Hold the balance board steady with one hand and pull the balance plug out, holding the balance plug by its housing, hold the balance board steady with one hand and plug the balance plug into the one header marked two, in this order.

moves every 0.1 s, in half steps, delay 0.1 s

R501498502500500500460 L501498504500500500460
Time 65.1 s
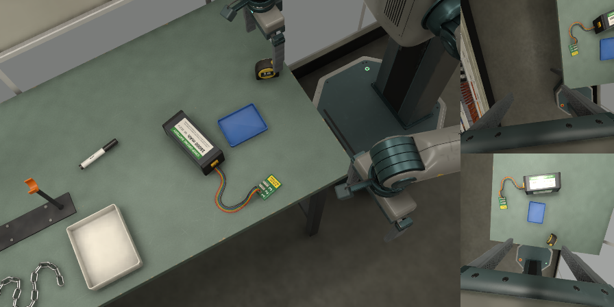C566 R492755428500600500454500589128e473702510 L545755324500600500454500589128e627692348

R502510492497498503460 L489506510500498502460
R500526473493498511460 L471522520497496503460
R501552445487494520484 L444542536497494505472
R501574416479492530500 L418560551494492507500
R502588396475490535500 L399574563494490509500
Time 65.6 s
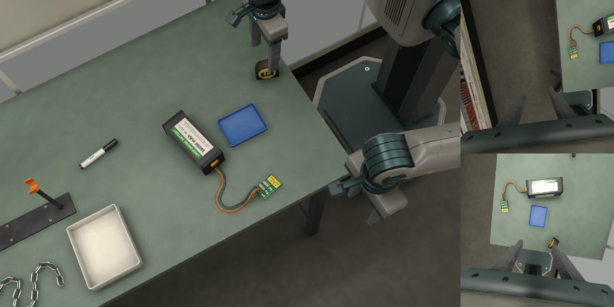C566 R492759423494600496453500588076e473703508 L540759327499600499452500588060e625692348

R502594385472490539500 L388578568493490511500
R503594380472488541500e523526419 L383578571493488513500e405504500
R504592378470488540500e528528416 L382578573492488515500e403518494
R506592378470488542500 L382580573492488515500e400540481
R506592378470488540500 L382580573492488515500e396552478
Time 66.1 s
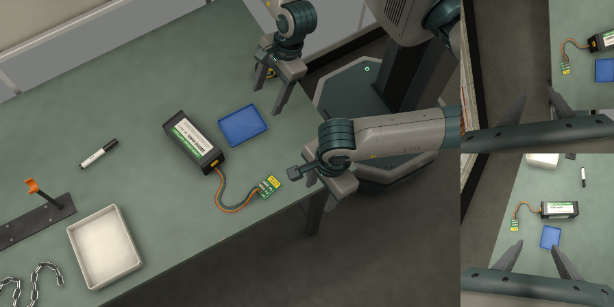C566 R492777401470593479446502584076e477708494 L519774339493600494446502584060e610690349

R505596380470488542500 L383584571493490513500e392562479
R505598384470488540500 L383586569492490515500e387558490
R505602390470488542500 L388592568493490513500e384548504
R506604397470488540500 L392596567492488515500e382542513
R506602411472488539500 L406596560493490513500e393552510
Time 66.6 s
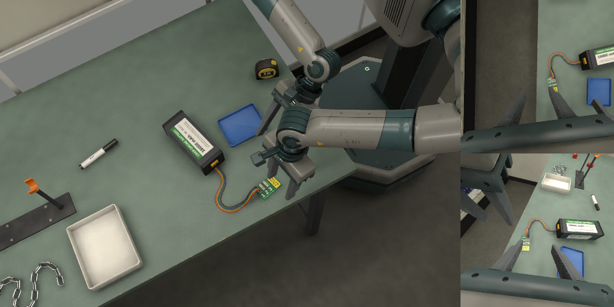C566 R492797378449576460440502580076e484716476 L497791351486598488439502580060e589699347

R506592430476488533500 L423590550495490511500e410554506
R506574450481490526500e523580446 L444574536496492509500e431548504
R503554468485494519500e510572465 L462554524
R504534482489496512500e503556480 L478532515497498505500
Re498536491 L489516510
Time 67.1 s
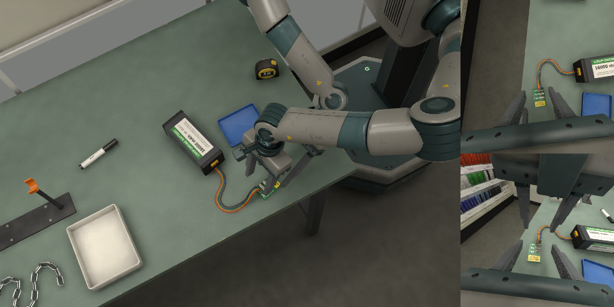C566 R493813366439560448435500576076e491731463 L484806359482597483435501576060e572707349

hold
L499500504500500502500
hold
hold
L501498502
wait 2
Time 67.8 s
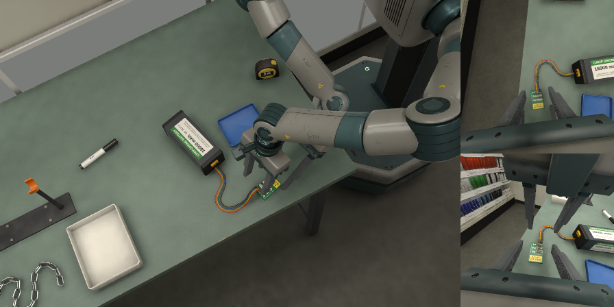C566 R493814365438557446434500575076e490735462 L483808359480597483435500576060e571708349

R501496504 L503496505
hold
hold
R499496504
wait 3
R496508499500500502486e492530500 L500510502500500500480
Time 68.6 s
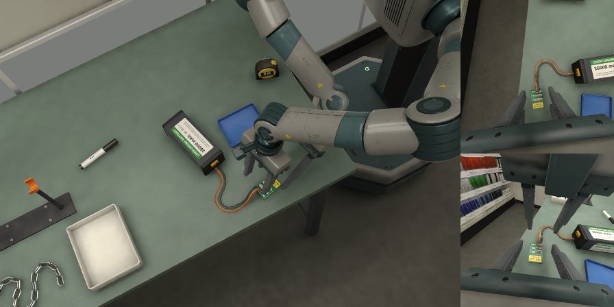C566 R493814365438557446434500575076e490735462 L483808360480597483435500576060e571708349

R491520496e485550503 L498524501
R489538495e486566499 L498542501500498500500
R489550495e490560498 L498554501e479538491
R492552498e495554497 L500554502e479540491
R498546500e494556499 L501550502e482542490
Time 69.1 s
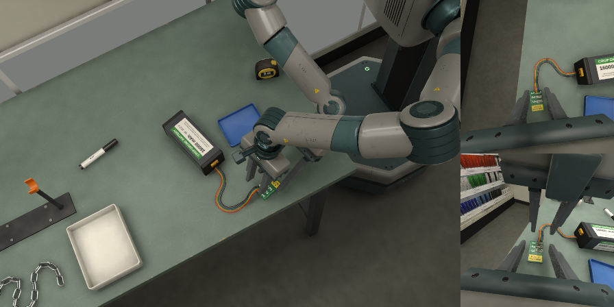C566 R491820364438557446434500576062e488742462 L482814359481597483434500575040e569710348

R501536502500498500500e491556502 L501536502
R501524502e488548507 L501526504
R499514504e493534504
R500506502500500500500e495524503
Re500510500
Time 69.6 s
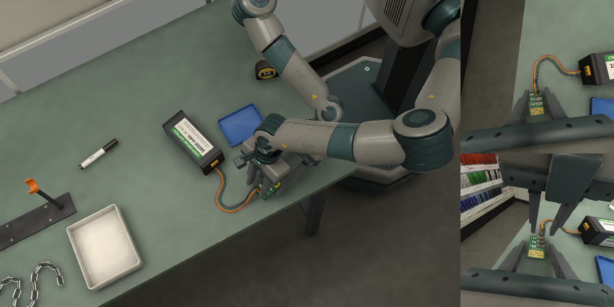C566 R491826364438557446434500575062e487751462 L482821360480597483434500575040e567715347

R501498502
hold
hold
hold
hold
R501498502500500500460 L501498502500500500488
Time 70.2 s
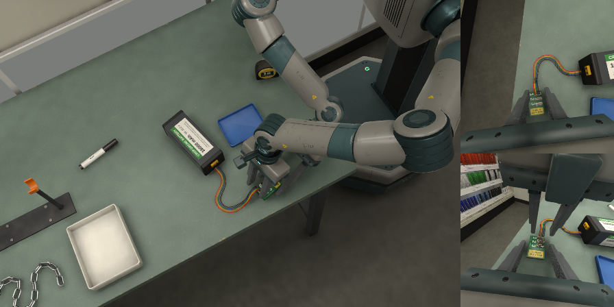C566 R491826364438557446434500575062e487752463 L482821360480597483434500575040e567716347

R501498502500500500460
R501498502500500500460
R499498504500500500490
R500502502500500500490 L500502502
R500510502502500499490 L500510502
R500518502503500497500 L500516502
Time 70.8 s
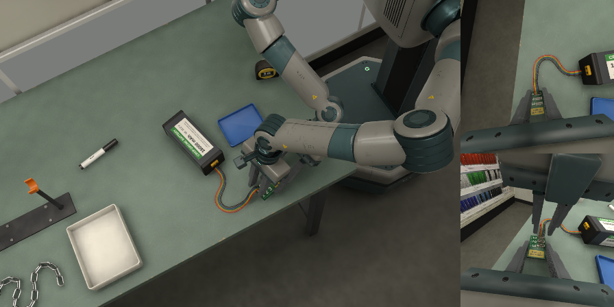C566 R491826364438557446434500575043e487752462 L482821360481597483434500575028e567716347

R500528502505500495500 L501520502
R500532502 L502518500
L500512500
L498508500
hold
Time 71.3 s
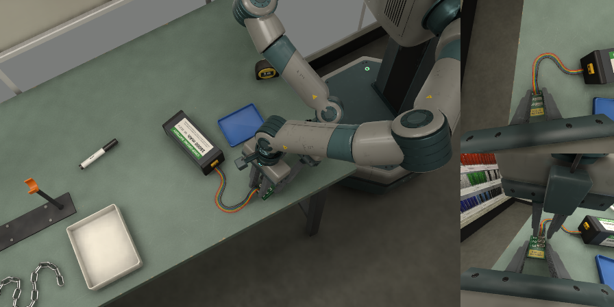C566 R491826364438557446434500575043e487753462 L483824360480597483434500575028e566718347

hold
hold
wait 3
L497500497
hold
hold
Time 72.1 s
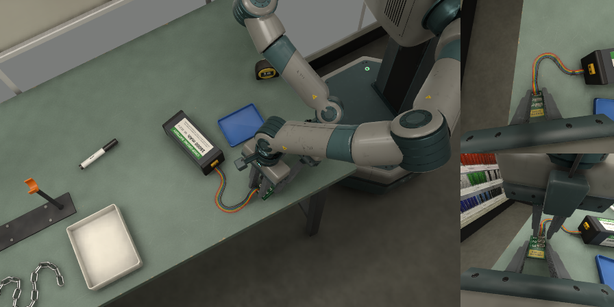C566 R491826364438557446434500575043e487753462 L482825360480597483434500575028e566719347

Le499508498
hold
hold
hold
L500502500500498500500
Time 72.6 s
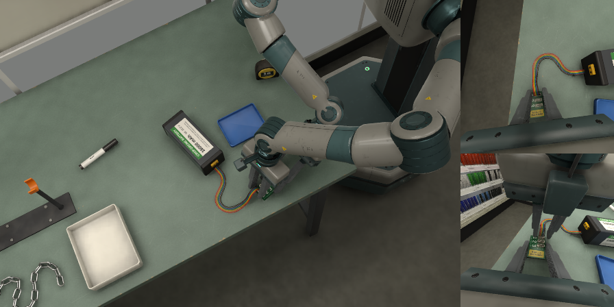C566 R491826364438557446434500575043e487753462 L482825360480597483434500575028e566719346

L500502500500498500491
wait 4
L500502500
L500504500
L500506500
hold
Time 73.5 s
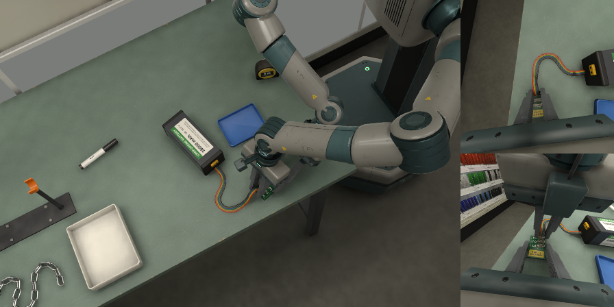C566 R491826364438557446434500575043e487753462 L482825360481597483433500575019e566719346

L498504500
hold
hold
L498504500500500500481
hold
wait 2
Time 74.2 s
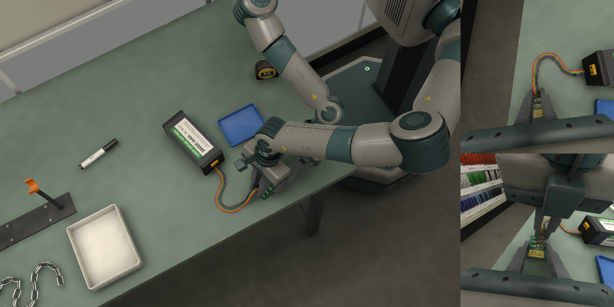C566 R491826364438557446434500575043e487753463 L482825360480597483433500575017e566720346

hold
L498498500
L498494500
L498490500
L498486500
L498482500
L498480500
hold
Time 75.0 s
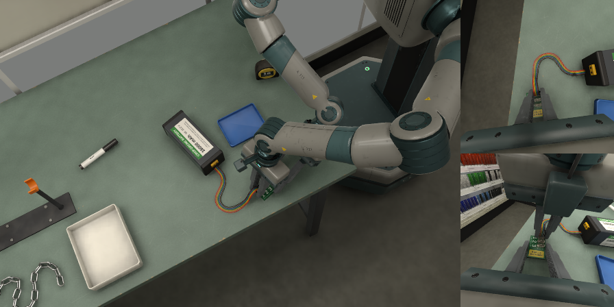C566 R491826364438557446434500575043e487753463 L482825359481597483433500575017e566719347

hold
L500500500
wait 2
L501496502
L505492505
L508490508
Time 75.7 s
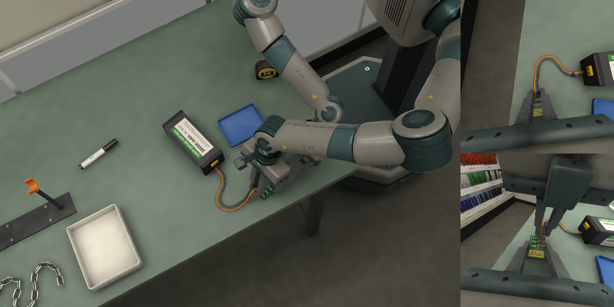C566 R491826364438557446434500575043e487753463 L482822359480596483433500575017e566718347

L512494511
L512502511
L510508511
L506510508
L505510505
